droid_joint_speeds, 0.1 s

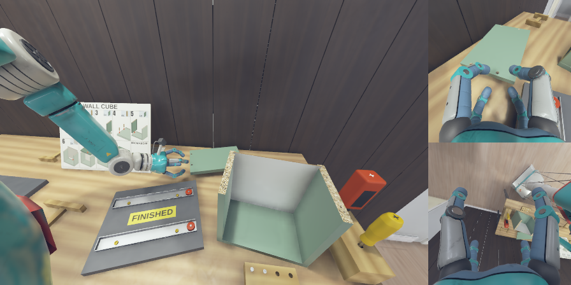R joints 5 147 6 83 -34 104 92, 308 -456 729, 0 0 -100, 0 100 0, 126, tips 0 -73 123, 72 0 123, 0 72 123, -72 0 123. L joints 35 60 -107 73 -88 -45 -53, 427 419 73, 82 -35 -45, 1 -78 63, 47, tips 0 30 123, 30 0 123, 0 -30 123, -30 0 123. Torso joints 646. Base. Head 36 34. Camera 147 52 479, 67 49 -57, 59 -81 0

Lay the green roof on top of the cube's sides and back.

[0.00, 0.00, 0.00, 0.00, 0.00, 0.00, 0.00, 0.00, 0.000, 0.000, 0.000, 0.000, 0.000, 0.000, 0.000, 0.000, 0.000, 0.000, 0.000, 0.000, 0.00, 0.00, 0.00, 0.00, 0.00, 0.00, 0.00, 0.62, 0.000, 0.000, 0.000, 0.000, 0.000, 0.000, 0.000, 0.000, 0.000, 0.000, 0.000, 0.000, 0.000, 0.000, 0.000, 0.00, 0.00, 0.00]
